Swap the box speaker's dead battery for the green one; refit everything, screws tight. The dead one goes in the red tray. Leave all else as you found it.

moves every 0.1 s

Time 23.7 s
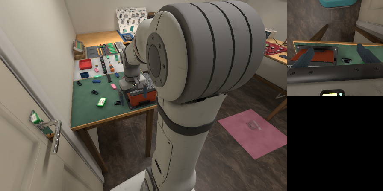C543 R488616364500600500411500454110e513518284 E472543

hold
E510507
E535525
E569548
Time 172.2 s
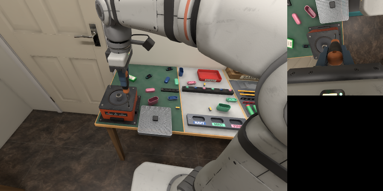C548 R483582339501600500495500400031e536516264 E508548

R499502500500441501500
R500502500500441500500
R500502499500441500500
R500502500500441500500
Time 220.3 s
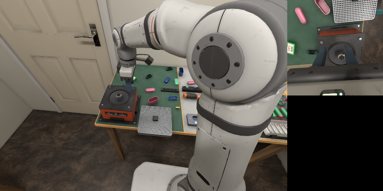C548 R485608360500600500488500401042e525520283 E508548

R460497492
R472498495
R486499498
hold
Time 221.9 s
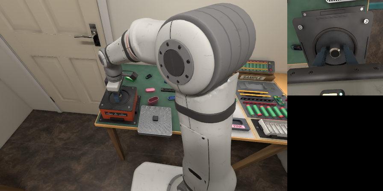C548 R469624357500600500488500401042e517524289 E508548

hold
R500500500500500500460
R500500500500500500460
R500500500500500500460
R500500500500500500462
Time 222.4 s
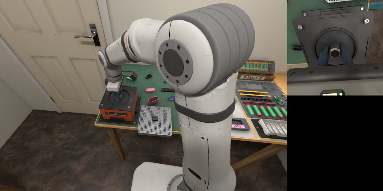C548 R469624357500600500488500401028e517524289 E508548

hold
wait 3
R500497500
R500494500
R500491500
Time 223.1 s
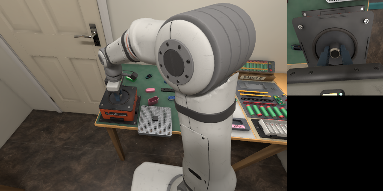C548 R469624357500600500488500401027e517523289 E508548

R500491500
R500493500
hold
hold
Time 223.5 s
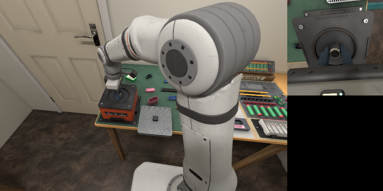C548 R469621357500600500488500401027e518523288 E508548

hold
R500490500
R502482502
R511475510
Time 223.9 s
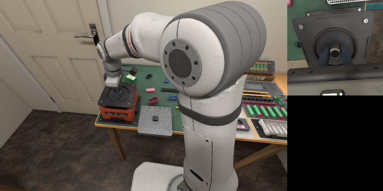C548 R470617358500600500489500401027e519523288 E508548

R521475520
R530483530
R535493535
R538499538
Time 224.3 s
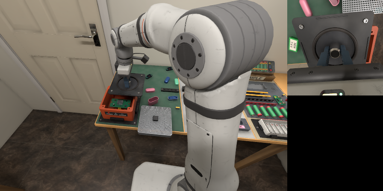C548 R483612370500600500488500401027e522523291 E508548

R539498538
R539499537
R539499537
R539499538
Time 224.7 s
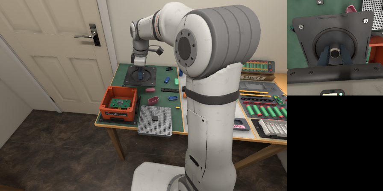C548 R497612384500600500489500401027e526526299 E508548

R539499538
R538499538
R537502536
R533514532
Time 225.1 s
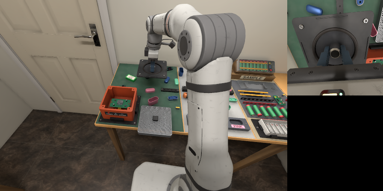C548 R515613401500600500488500401027e530531310 E508548

R527528525
R515541515
R505546505
R500541499
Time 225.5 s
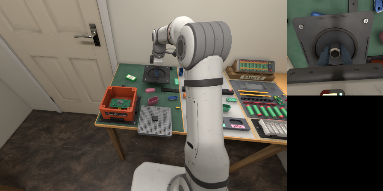C548 R521630406500600500488500401027e532537319 E508548

R499531499
R499521499
R499514499
R500506499
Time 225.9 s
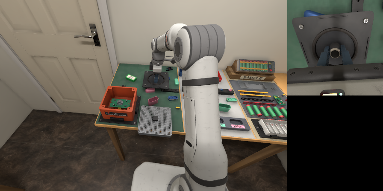C548 R521639406500600500488500401027e531540323 E508548

hold
hold
R500501500500500500515
hold
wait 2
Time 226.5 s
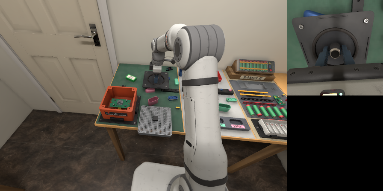C548 R521639406500600500488500401038e531540323 E508548

hold
hold
R500495499
R500486499
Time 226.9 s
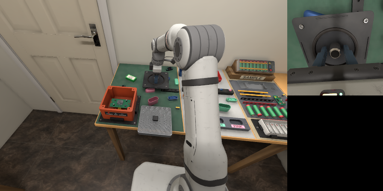C548 R521639406500600500488500401041e531540323 E508548

R499473499
R498459498
R491457491500507500500
R479465479500519500500
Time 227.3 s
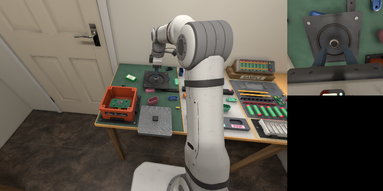C548 R519624405500600501485501401042e531536317 E508548

R468480469499529500500
R462491463499534500500
R460498460500536500500
R459499459500537500500
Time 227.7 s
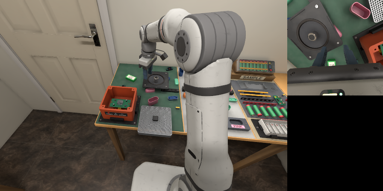C548 R504619391500600500443501418042e527529306 E508548

R459499459500537501500
R459500460499537501500
R459500460499537501500
R459500460500537500500
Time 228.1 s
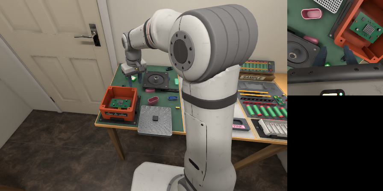C548 R487619374500600500409500458042e522525296 E508548

R460500461500537500500
R461500461499536501500
R469504470499528501500
R482510482500517500500
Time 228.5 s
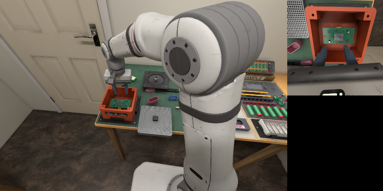C548 R471619359500600500400500505042e519523289 E508548

R492512492500508500500
R498507498
hold
R500500500
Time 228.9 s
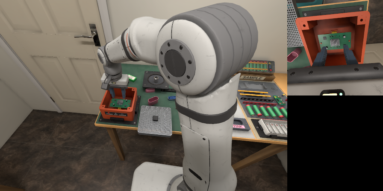C548 R469622357500600500401500512042e518523289 E508548

hold
R500504500
R500511500
R500518500
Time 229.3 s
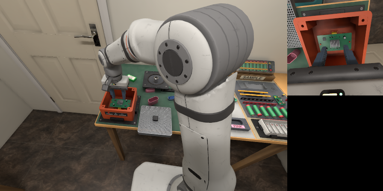C548 R469626357500600500401500512042e517524290 E508548

R500521500
R500520500
R500519500
R500513500
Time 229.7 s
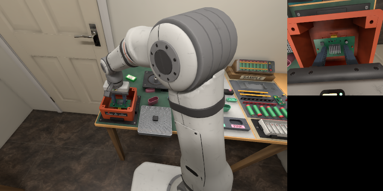C548 R469634357500600500401500512042e515525293 E508548

R500506500
hold
hold
R500500500499500500492
hold
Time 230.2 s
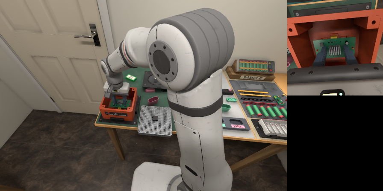C548 R469635357500600500401500512042e514526293 E508548

R500500500500500500500
R501500500500500500492
hold
R500500500500500500492
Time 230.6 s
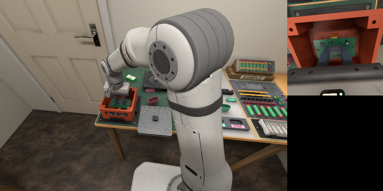C548 R469635357500600500401500512028e514526294 E508548

hold
R500500500500500500492
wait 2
R500497500
R500494500
R500491500
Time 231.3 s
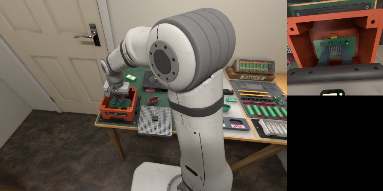C548 R469634357500600500401500512027e515526293 E508548

R500492500
hold
R500497500
hold
hold
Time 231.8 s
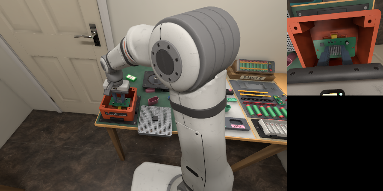C548 R469631357500600500401500512027e515525292 E508548

R500492500
R502482500
R509471500
R520467500
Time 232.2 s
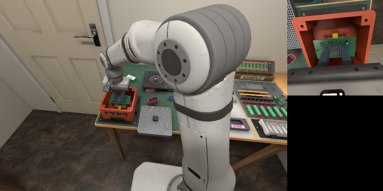C548 R470626357500600500401500512027e518524290 E508548

R535475500
R547488499
R553497499
R554499499
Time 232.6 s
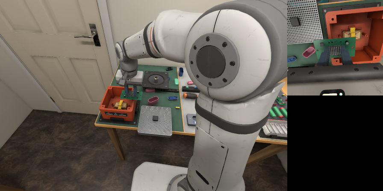C548 R485618357499600500401499512027e527520283 E508548

R554500499
R554500500
R554500500
R554500500
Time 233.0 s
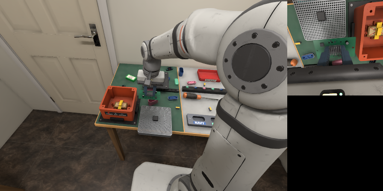C548 R510618356499600500401499512027e534518277 E508548

R554500499
R554500499
R554499500
R554500500
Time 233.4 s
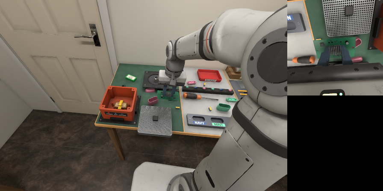C548 R533618355499600500401499512027e539517274 E508548

R555500500
R555500500
R554500500
R553503500
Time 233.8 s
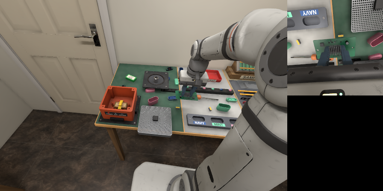C548 R555618355499600500401499512027e543517274 E508548

R547515500
R537529500
R521542500
R508547500
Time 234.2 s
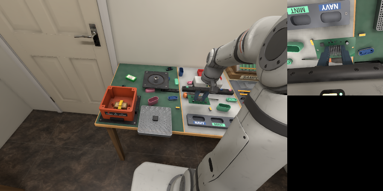C548 R570629354499600499401500512027e547519281 E508548

R501543500
R500533500
R500522500
R500514500
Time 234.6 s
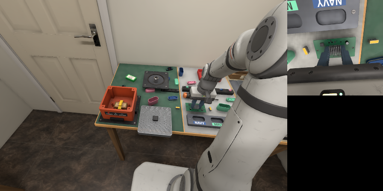C548 R571642354500600499401500512027e550521290 E508548

R500507500
hold
hold
R500500500500500500515
hold
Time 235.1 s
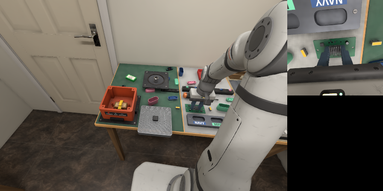C548 R571645354500600499401500512027e551522291 E508548

hold
hold
hold
hold
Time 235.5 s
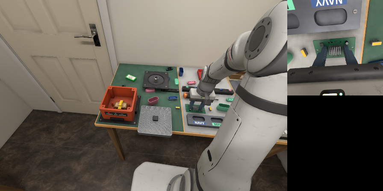C548 R571645354500600500401500512042e551522291 E508548

R500495500
R500487500
R500473500
R500459500
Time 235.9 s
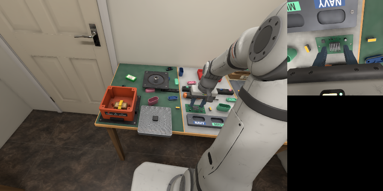C548 R571638354500600500401500512042e549521287 E508548

R495451500500500500492
R485450501
R471461501
R456479500
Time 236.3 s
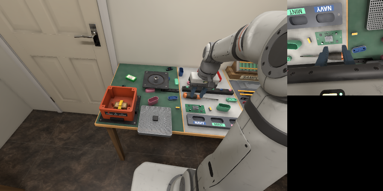C548 R562619355500600500401500512034e545517276 E508548

R446493500
R442499501
R442500501
R442500501
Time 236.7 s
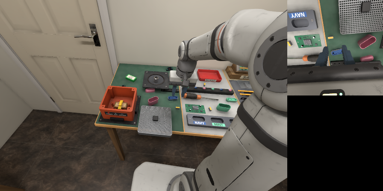C548 R539619355501600500401501512034e540517273 E508548

R442500501500500501497
R442501501
R442501501
R442501500
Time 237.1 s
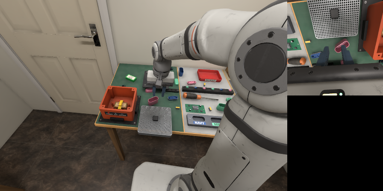C548 R515619356501600500401501512031e536517276 E508548

R441500501
R442501501
R442501501
R442501501
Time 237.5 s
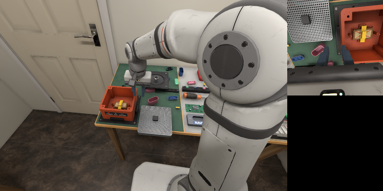C548 R494619356501600500401501512031e529519281 E508548

R442501501
R444501501
R456505501
R473511500
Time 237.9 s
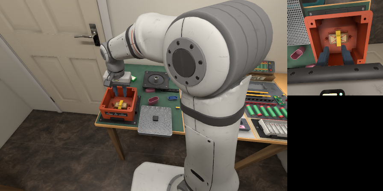C548 R471620357501600500401501512031e520522287 E508548

R488513500
hold
hold
hold
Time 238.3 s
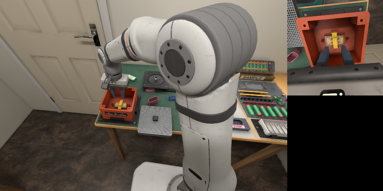C548 R469622357500600500401500512031e517523289 E508548

R500506500
R500513501
R500520500
R500523500
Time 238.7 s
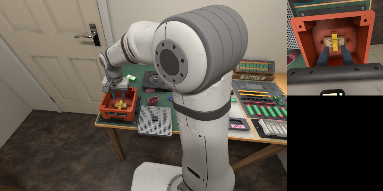C548 R469628357500600500401500512031e516524291 E508548

R500523500
R500521500
R500517500
R500514499
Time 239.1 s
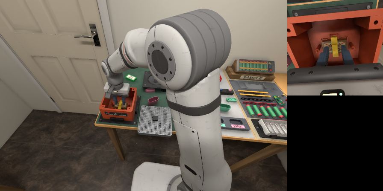C548 R469637357500600500401500512031e514526294 E508548

R500508500
hold
hold
R500500500501500500492
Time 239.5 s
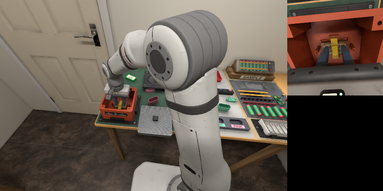C548 R469638357500600500401500512031e513527295 E508548

hold
R500500500500500500500
R500500500500500500492
hold
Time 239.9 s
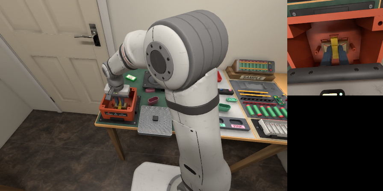C548 R469638357500600500401500512016e513527295 E508548

R500500500500500500493
hold
R500500500500500500494
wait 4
R500497500
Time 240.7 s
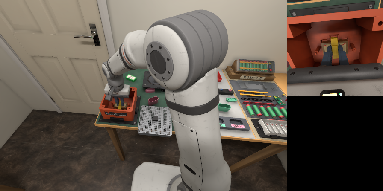C548 R469638357500600500401500512015e513527295 E508548

R500494500
R500490500
R500492500
R500495500
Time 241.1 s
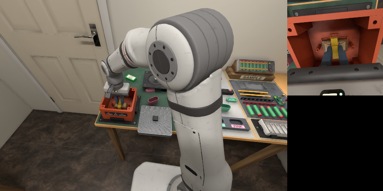C548 R469635357500600500401500512015e514526294 E508548

hold
hold
hold
R500492500
R501481500
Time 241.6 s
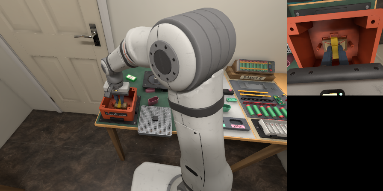C548 R469634357500600500401500512015e515526293 E508548

R502466499
R507458498
R522463494
R538474490
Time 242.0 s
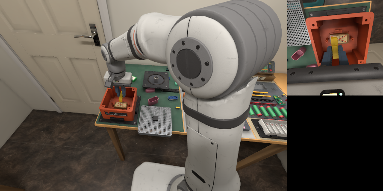C548 R475618355500600501401500512015e521522286 E508548

R549487488
R553495487
R554500486
R555500486
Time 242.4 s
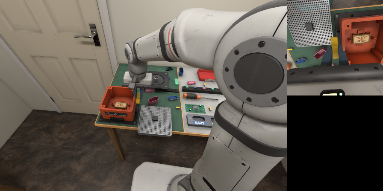C548 R497616349499600500401499512015e532517275 E508548

R554500486
R554500487
R554500486
R555500486
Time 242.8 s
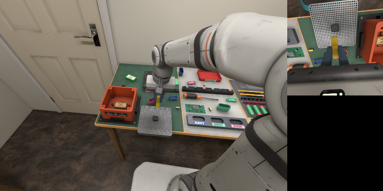C548 R519616343499600500401499512015e539516264 E508548

R555500486
R554502487
R549513488
R541526490
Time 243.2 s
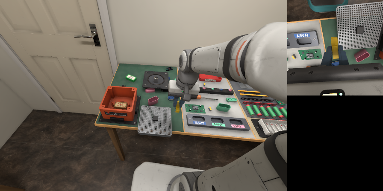C548 R538618338499600501401499512015e540516256 E508548

R525540495
R510548498
R502545500
R500536500
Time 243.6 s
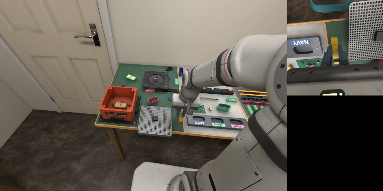C548 R544637337500600500401500512015e541516266 E508548

R500524500
R500516500
R500507499
R500503499
